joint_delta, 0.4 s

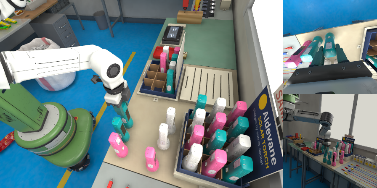R joints 88 91 -118 123 75 -67 59, 675 -267 121, 0 -1 -100, 35 94 -1, 38. Torso joints 516. Base. Camera 786 -618 630, -5 63 -78, 99 -6 -11

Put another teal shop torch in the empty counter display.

R501510513507514493499463
